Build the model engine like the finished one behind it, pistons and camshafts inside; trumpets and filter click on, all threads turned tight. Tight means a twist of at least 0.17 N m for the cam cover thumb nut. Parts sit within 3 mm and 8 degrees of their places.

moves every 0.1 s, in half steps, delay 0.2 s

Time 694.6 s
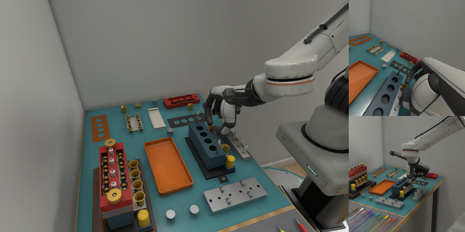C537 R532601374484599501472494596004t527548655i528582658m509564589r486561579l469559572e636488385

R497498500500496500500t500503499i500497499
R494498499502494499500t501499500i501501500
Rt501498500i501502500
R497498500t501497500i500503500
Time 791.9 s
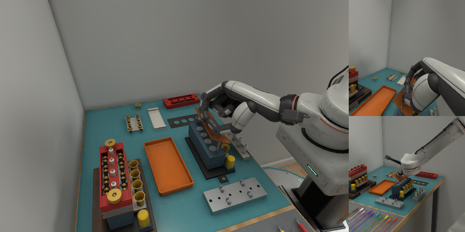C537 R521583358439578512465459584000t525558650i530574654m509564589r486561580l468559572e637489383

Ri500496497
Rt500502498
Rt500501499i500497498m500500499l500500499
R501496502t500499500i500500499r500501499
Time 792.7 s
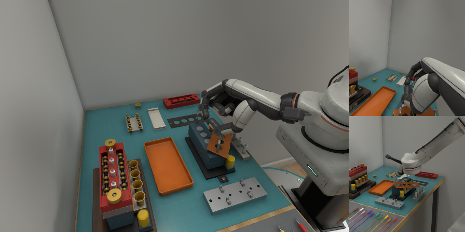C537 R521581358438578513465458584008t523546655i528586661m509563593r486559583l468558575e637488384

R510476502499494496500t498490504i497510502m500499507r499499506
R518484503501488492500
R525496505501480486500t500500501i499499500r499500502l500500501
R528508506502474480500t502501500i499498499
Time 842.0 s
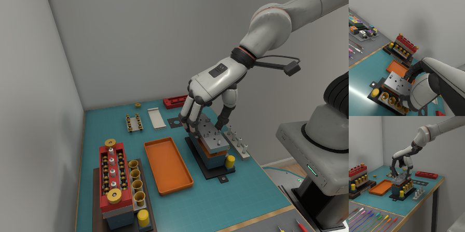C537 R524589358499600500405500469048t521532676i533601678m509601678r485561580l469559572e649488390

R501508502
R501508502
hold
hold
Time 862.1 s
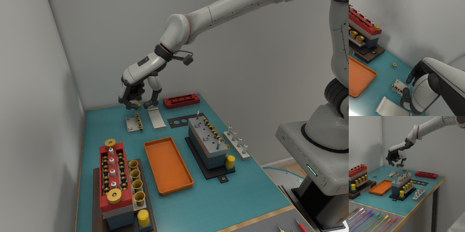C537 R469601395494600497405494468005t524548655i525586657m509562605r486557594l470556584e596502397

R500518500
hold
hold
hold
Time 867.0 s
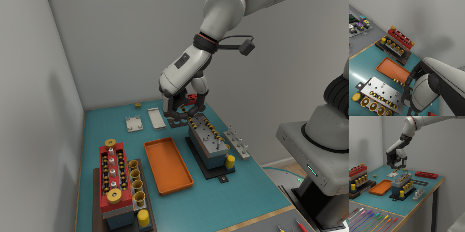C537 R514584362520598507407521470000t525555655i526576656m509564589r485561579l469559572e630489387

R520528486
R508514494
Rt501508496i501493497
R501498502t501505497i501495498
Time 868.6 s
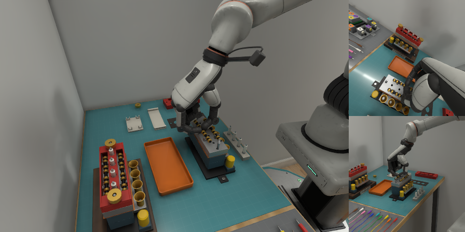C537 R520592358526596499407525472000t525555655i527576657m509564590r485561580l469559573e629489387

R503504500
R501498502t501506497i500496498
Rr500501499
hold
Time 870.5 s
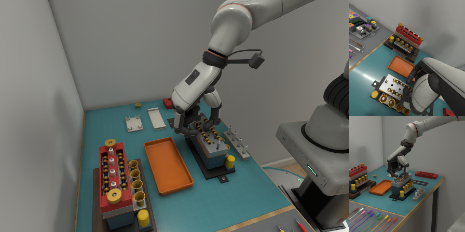C537 R520593358526596499407525472005t524548655i525586657m509562599r486559584l469557576e629489387

R503496500m500500503r500500503l501500502
R503472495r500500503l500500503
R505444491
R508446481m500501501r500499501
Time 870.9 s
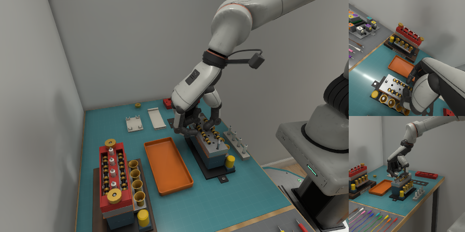C537 R520592358527596499407525472005t524547655i525586657m509561604r486558592l470556582e630489387

R511468476l501500501
R506488482
R503496495
hold
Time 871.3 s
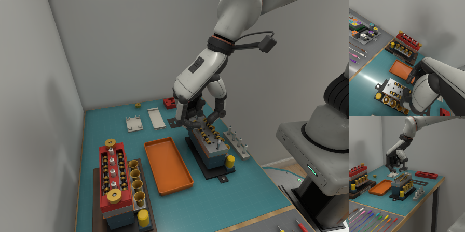C537 R521583354526597499407525472005t524547655i525586657m509562605r486557593l470556585e633489387

hold
hold
Rt500494506i499511504m499501505r500500501
Rt499467519i497534508m498515528r499502517l500500503
Rt498431514i500570502m496559552r495531553l499506537
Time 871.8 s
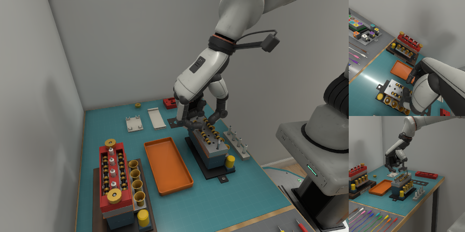C537 R521582353526596499407525472008t524546657i525589658m509562607r486557594l470556585e633489387

Rt497415489i503574491m498597541r494587560l492551563
Rt496439479i504550486m499597512r496618527l485609536
Rt498471480i505528486m500557492r500592493l486611489
Rt501492492m500525491r503542484l493560472
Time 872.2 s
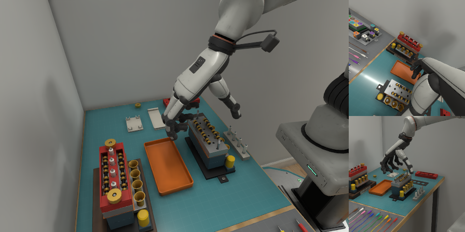C537 R521583353526596499407525472136t521456659i526672655m506658659r480642660l461613651e633489387

Rt501497495m500511494r502512492l502516485
Rl501507491
R499496514t500504502i500495506m500496506r500495506l503499502
R495488541503500503500t500510508i500489511m500489512r500489512l503492509
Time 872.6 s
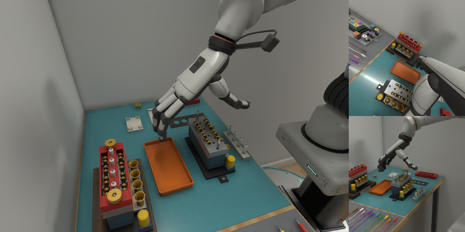C537 R521583353526596499407525472136t521447649i530685647m506684649r482685643l456676620e633489387

R489488571504498507500t500512511i500487512m500488512r500488512l503490511
R486500597505496509500t500511510i500487512m500487511r500488511l502490510
R485514611507496512500t500510507i500488510m500487510r500488510l501493506
R483520618510496515500t500510506i500489509m500489508r500489508l500494505
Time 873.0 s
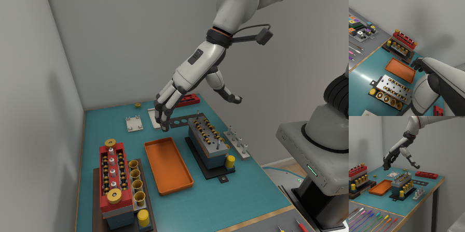C537 R519581367522598502407522471136t521460660i530671661m506671663r483672658l460664633e635488388

R484522616511496517500t500507504i500494504m500495504r500494504
R484526614511494517500t500504503i500497503m500498502r500497502
R485530611512494518500t500502502i500499501
R486534612512494518500t500502501
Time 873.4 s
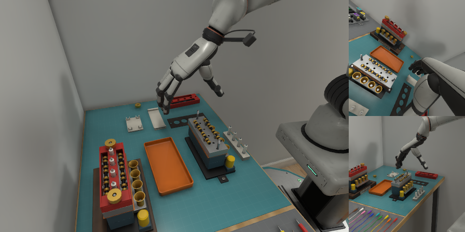C537 R514587393510599508406512468136t521471667i530661670m506661671r483661665l460658638e635488390

R485536611511496517500t500498498i500497501m500499500
R485538605510496515500t500496497i501500500m500500499
R488538595510496512500t500501501
R489538581508498509500t503503502i500501499m500501500
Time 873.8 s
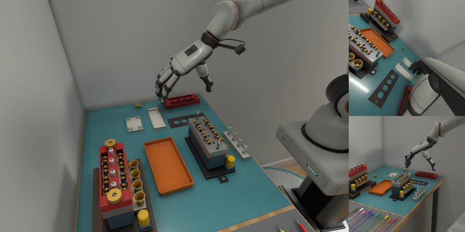C537 R510595417497599515406503465136t521470667i530659671m506660671r483661666l460658638e631489393

R491536564505498506500t502503502
R494532543t499501500
R496526527
hold
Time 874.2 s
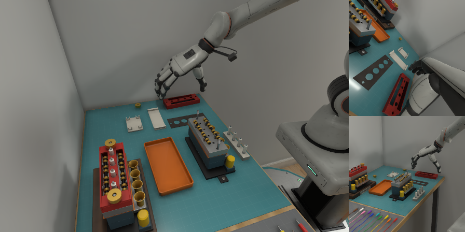C537 R508603432492598518407500463136t523473669i530660670m506661671r483661666l460658638e624491398

hold
R502498499
hold
R502506499
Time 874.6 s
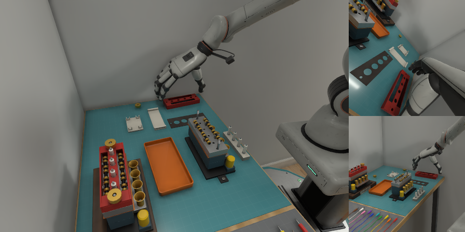C537 R508604434492598518407500463136t521473668i530660670m506661671r483661666l460658638e623491399

R502522496
R502532496
R502530496
R503518497
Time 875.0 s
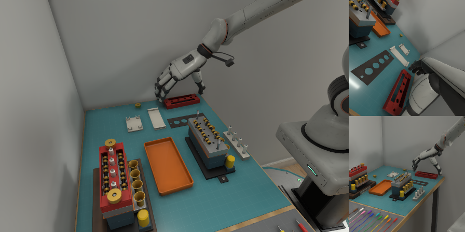C537 R508609433493598518407500463136t521473668i530660670m506661671r483661666l460658638e621491399

R503508500
hold
R502498499
hold
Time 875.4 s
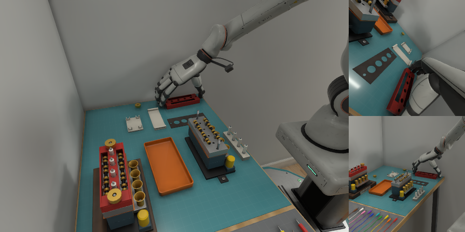C537 R508612433492598519407500463136t521473668i530660670m506661671r483661666l460658638e620492400

hold
Rt500502501i500499501m500497501r500498501l500498502
Rt500508505i500493505m500492505r500493505l500493505
Rt500512507i500489507m500488506r500489506l500489508
Rt500511506i500488506m500489505r500489505l500491506
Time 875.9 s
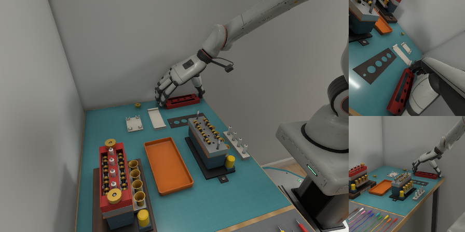C537 R508611433492598519407500463136t521474669i530659671m506659672r483659667l460657639e620492400

Rt500503500i500497501m500501499r500496502l500498502
Rt501511501i500494501m500502498
Rt501517503i500491502m500499499
Rm500497500
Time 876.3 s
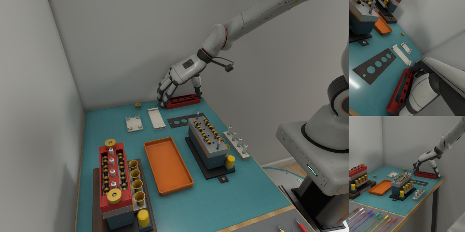C537 R508611433492598519407500463136t521479673i530654675m506652676r483649672l460647646e620492400

Rt500514503i499489503m500495501r500499500l499500500
R510500487i499489504
R518498472t500513503
R523498465i500488504l500502499
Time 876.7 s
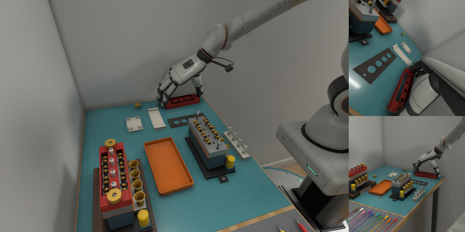C537 R508611433493598519407500463136t521484674i530654674m506653675r483649672l460645647e621491399

R522498469
R514498483
hold
hold
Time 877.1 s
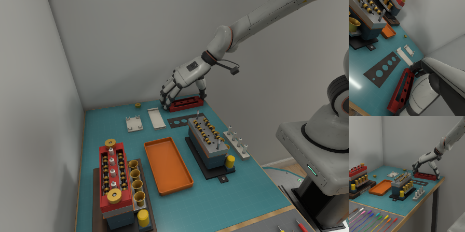C537 R512611426492598519407500463136t521483674i530654674m506653675r483649672l460646646e625490396

hold
Rt500507501i500493502m500497500
Rt500501500i500499500m500499500
Rt500499500i500501500m500501500r500501500l500501500
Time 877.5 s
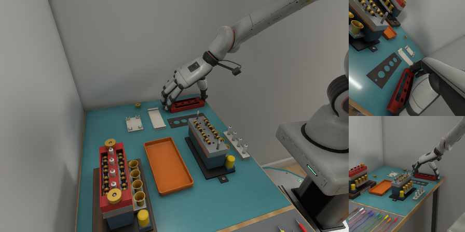C537 R513611426492598519407500463136t521484674i530655674m506653675r483649672l460647646e625490396

Rt500497499i500501500m500501499r500502500l500502499
Rt500498498i500501499m500502498r500503499l500503498
Rt500498498i500502498m500503498r500503499l500504498
Rt500494496i500504496m500505497r500509495l500508494
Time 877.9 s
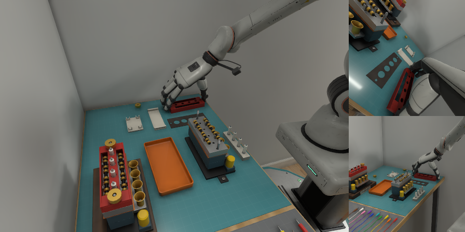C537 R513611426492598519407500463136t521481673i530657673m506655674r483651672l460648645e625490396

Rt500494497i500503498r500509494l500508494
Rl500506496
Rt500498499m500501500l500505496
Rt500499500l500504497
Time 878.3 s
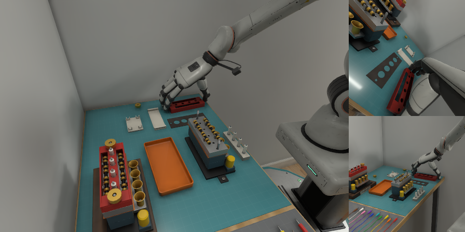C537 R513611426492598519407500463136t521475669i530660670m506660671r483660666l461654641e625490396

Rt500499500
R502492499
R502478499
R502464499
R501458502
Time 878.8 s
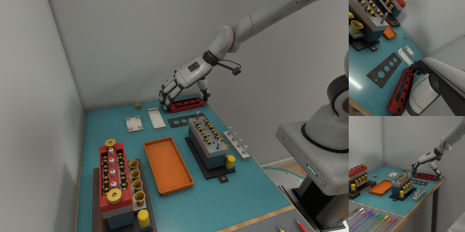C537 R513610426492598519407500463136t521473669i530660670m506660671r483661666l461656640e627490396

R501464502
R501480502
hold
hold
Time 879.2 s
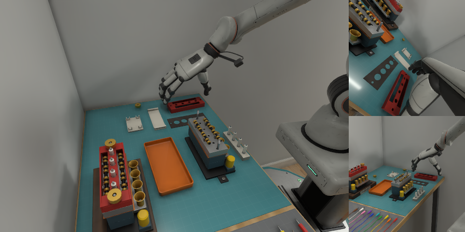C537 R513602426492598519407499463136t521473669i530660670m506660671r483661666l461656640e630489394

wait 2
Ri500499500
Rt500502502i501497502m500499501r500491503l499501500
Rt500506504i502493505m501495503r499457501l501475511
Rt500510506i503487507m503491505r501413473l506428506
Rt500509504i502491504m503491505r503414440l510406467
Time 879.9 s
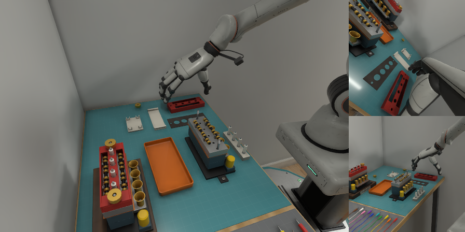C537 R513602426492598519407500463136t521475671i531657673m506659673r482643669l461649644e630489394

Ri501496502r503451438l507434436
Rt500502501l503477446
Rr501498488l501499480
Rl501500497
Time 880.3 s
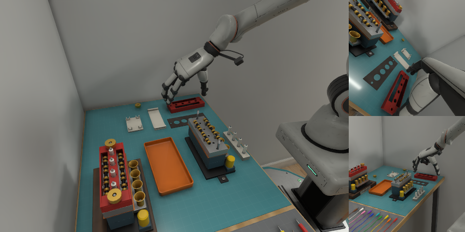C537 R513602426492598519407500463136t521484675i533649677m509650678r485557603l469554591e630489394

Rr501500497l501500497
R502494499t500509501i500493501m500495500r500501494l500501496
R502482499t500512501i500487501m500489500
R500474500500504500500t500511500i500487500m500487500
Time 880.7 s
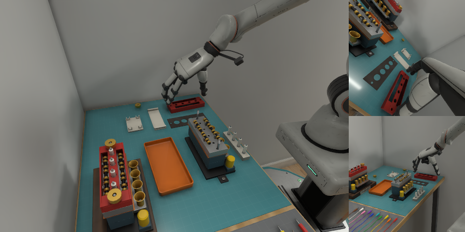C537 R513602426492598519407500463136t521487676i533646678m509648678r486557597l470555586e630489394

R500480500498514501500t500511500i500489500m500487500
R499490498497524500500t500514500i500488500m500487500
R499498498496532498500t500514500i500488500m500488500
R500502500494536499500t500513500i500489500m500488500
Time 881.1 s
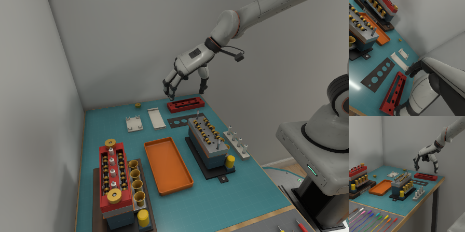C537 R513598426494598518404499473104t521504676i533628678m509630678r486557595l470555585e633489393

R500502500496534501500t500512500i500488500m500488500
R500500500497532500500t500511500i501488500m500488500
R499498498497534500500t500499500i501500500m500500501r500500499
R500500500496532501500t500504500i500499500m500498500r500500498l500500499
